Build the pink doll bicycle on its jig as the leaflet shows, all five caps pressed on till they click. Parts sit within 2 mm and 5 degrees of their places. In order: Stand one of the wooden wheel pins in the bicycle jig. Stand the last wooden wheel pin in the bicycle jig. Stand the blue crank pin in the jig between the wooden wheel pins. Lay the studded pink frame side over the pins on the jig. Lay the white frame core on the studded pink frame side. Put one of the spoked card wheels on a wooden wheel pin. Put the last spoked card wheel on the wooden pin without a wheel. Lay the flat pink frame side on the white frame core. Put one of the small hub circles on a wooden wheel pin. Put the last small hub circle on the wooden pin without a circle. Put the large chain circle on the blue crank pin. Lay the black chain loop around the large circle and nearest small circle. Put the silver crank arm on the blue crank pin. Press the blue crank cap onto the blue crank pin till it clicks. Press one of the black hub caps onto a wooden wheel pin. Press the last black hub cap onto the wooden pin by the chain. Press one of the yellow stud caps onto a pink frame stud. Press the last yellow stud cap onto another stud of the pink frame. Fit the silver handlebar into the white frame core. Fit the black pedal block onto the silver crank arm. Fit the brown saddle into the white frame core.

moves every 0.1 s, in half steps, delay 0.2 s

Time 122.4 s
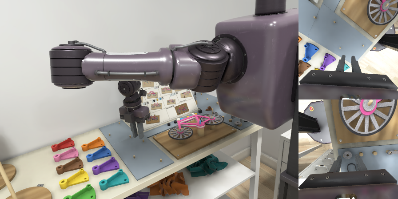C522 R590635487500600500452500588042e652531506 L474614438500600500585500448019e453523371

hold
R500498498
R498498498
hold
R500500498
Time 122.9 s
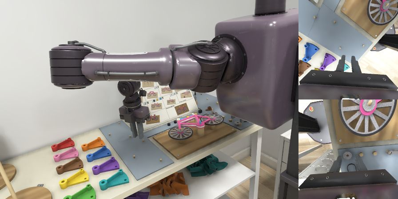C522 R590635487500600500452500588042e652530506 L474614438500600500585500448019e453523371

hold
hold
R504508498
R506518495e500518502
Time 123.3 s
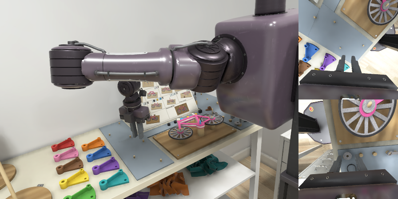C522 R589635487500600500452500588042e652530506 L474614438500600500585500448019e453523371

R504520496e502524502
R502516498e502522500
R502510500
R502502500
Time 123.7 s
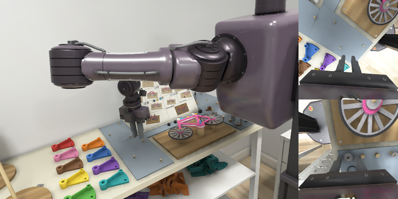C522 R590639486500600500452500588042e652535506 L474614438500600500585500448019e453523371

hold
R502498498500500500460
R502500498500500500460
R502500498500500500460
hold
R502498500500500500462
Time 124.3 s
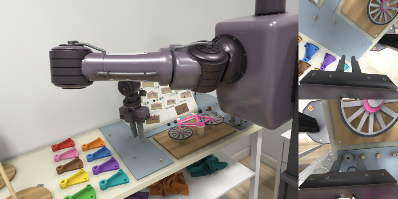C522 R590639486500600500452500588042e652535506 L474614438500600500585500448019e454523371

hold
R500498498
R500490498
R502482498
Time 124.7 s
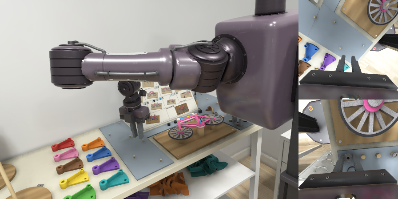C522 R590639486500600500452500588028e652535506 L474614438500600500585500448019e454523371

R502476500
R500474500
R500482498
hold
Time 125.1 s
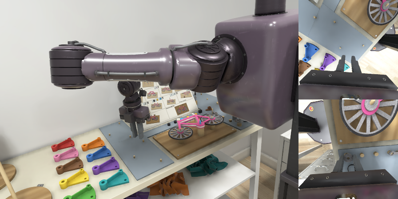C522 R590634487500600500452500588028e654533505 L474614438500600500585500448019e454523371

hold
hold
R496474496
R485448494
R460436486
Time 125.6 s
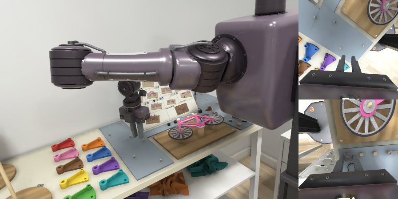C522 R590633486500600500452500588028e654532505 L474614438500600500585500448019e453523371

R435436479e426460525
R416446473e394450524
R406460471e383450517
R402474469e378448504
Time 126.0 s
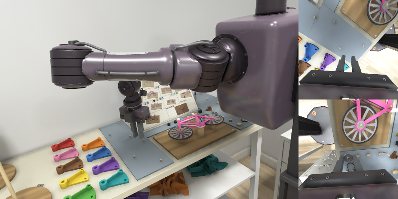C522 R579619483500600500452500588028e639524509 L474614438500600500585500448019e453523371

R402486471e383464495
R404500471e390492491
R408510470e400508487
R427518476e418518485
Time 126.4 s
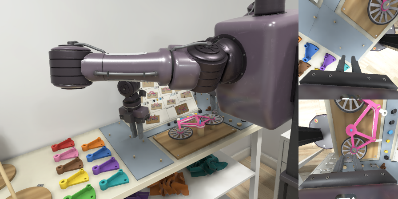C522 R557615477501600500452500588028e613516509 L474614438500600500585500448019e453523371

R450520484e444516488
R477518493
R496512498
R502508500
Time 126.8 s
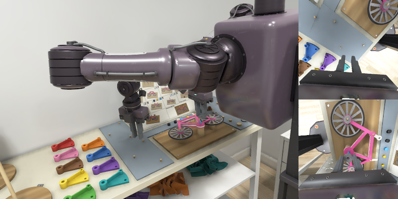C522 R542619472501600500452500588028e600519506 L474614438500600500585500448019e453523371

R504506500
hold
hold
hold
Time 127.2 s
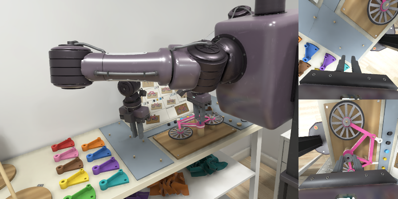C522 R542621472500600500452500588028e599520506 L474614438500600500585500448019e454523371

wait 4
R504498500
hold
hold
hold
R504500500
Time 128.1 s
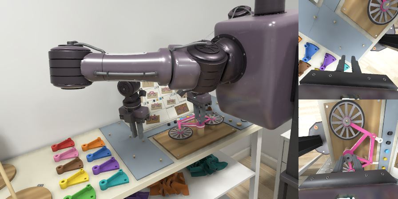C522 R542621472500600500452500588028e600520506 L474614438500600500585500448019e453523371

R504502500
R504506500
R502508500
R502510500
R502510500
R504510500
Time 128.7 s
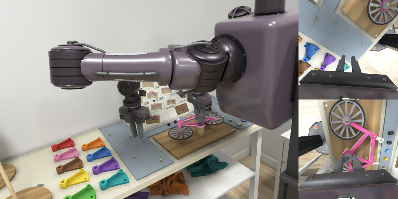C522 R542622472500600500452500588028e599521506 L474614438500600500585500448019e454523371

R504510498
R504512498
R502510500
hold
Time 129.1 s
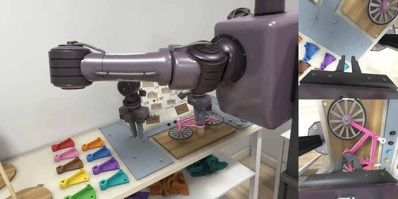C522 R542625472500600500452500588028e599523506 L474614438500600500585500448019e453523371

R502498500
hold
hold
hold
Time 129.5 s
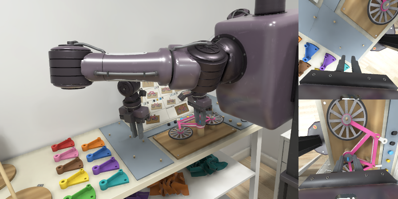C522 R542626472500600500452500588028e599523506 L474614438500600500585500448019e453523371

hold
hold
R502500500500500500511
hold
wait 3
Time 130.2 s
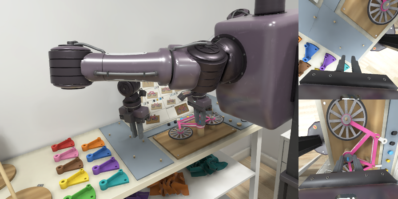C522 R542626472500600500452500588028e599523506 L474614438500600500585500448019e453523371

hold
R502496500
R502488500
R508480501500500500505
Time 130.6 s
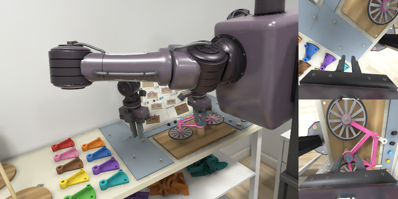C522 R542626472500600500452500588039e599523506 L474614438500600500585500448019e453523371

R536476512500498500500
R565476527500496500500
R587480538500494500500
R598486543500494500500e608482512
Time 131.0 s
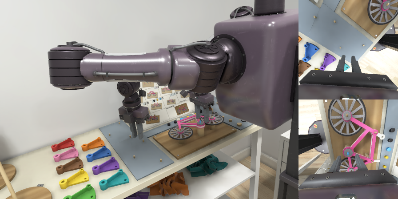C522 R549621475500600500451500587044e607520508 L474614438501600500585500448019e453523371

R600492543500494500500
R598496543500494500500
R598502543500494500500
R600508543500492500500e614510475
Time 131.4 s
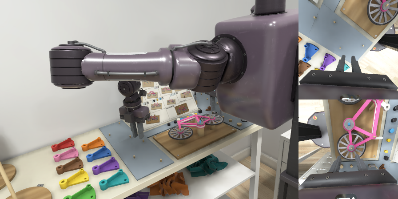C522 R570619485500600500447500585044e633518509 L474614438500600500585500448019e454523371

R599514541500492500500
R595518541500494500500
R593524542500494498500e599544452
R593530542502494498500e592548445
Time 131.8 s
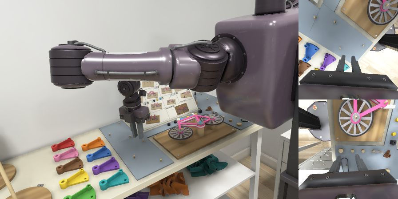C522 R592622495499600500442500582044e659523501 L474614438500600500585500448019e453522371

R585542537502494500500e572546447
R572552530500494500500e553538458
R546552519e526524479
R521542510502496500500e502510496
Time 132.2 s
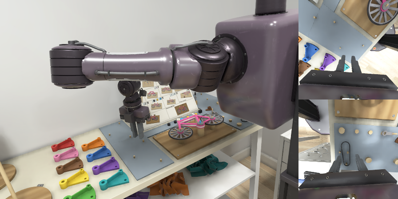C522 R610631503500600499439500579044e677533489 L474614438500600500585500448019e453523371

R506522503e494502505
R502506500e496500504
Re498500502
hold
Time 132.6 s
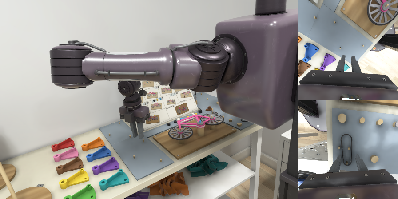C522 R613637505500600500437500578044e677534489 L474614438500600500585500448019e453523371

hold
hold
R498498496
R496498496
hold
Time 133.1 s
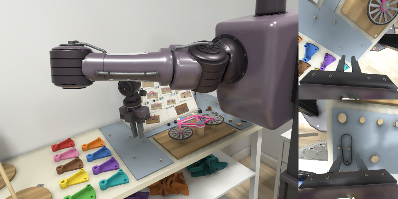C522 R613637505500600500437500578044e677534489 L474614438500600500585500448019e454523371

R500500498
hold
hold
R504506496500506500500
R505512493500510500460
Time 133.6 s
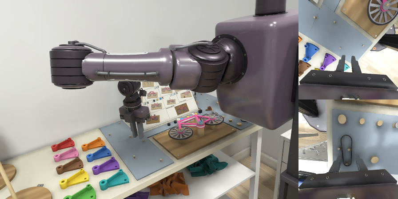C522 R613637505500600500437500578044e677534489 L474614438500600500585500448019e454523371

R503508494500506500460
R502502496500502500460
hold
R502498498500500500465
